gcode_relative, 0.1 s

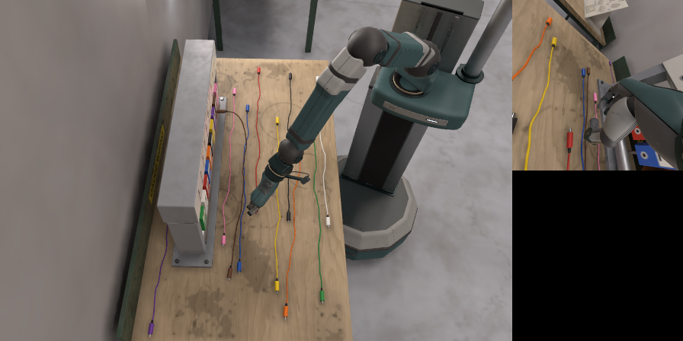R 600 -315 94, -4 -22 -98, 97 -25 2, 13, tips 18 27 106, 17 67 108, 6 44 74. Base. Camera 1209 -47 1340, -49 -22 -84, -41 91 0

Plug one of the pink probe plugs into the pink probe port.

G91 G1 X5.0 Y-3.7 Z-3.1 A2.0 B-1.6 C-3.3 S12.5
